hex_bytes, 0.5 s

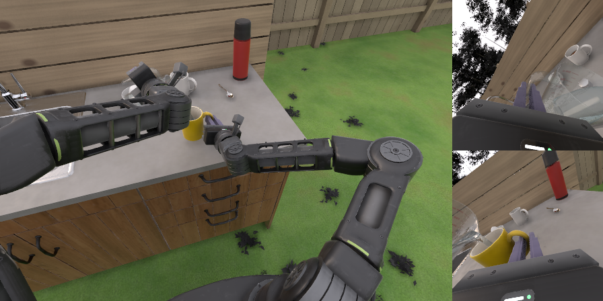R -54 540 621, -33 25 91, 92 28 26, 11. L -249 344 585, -54 17 82, 36 93 5, 9. Camera 631, 0 75 66, 100 0 0

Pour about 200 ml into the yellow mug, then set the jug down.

800800800800800800FFF83B7E97DD83C803849FFF
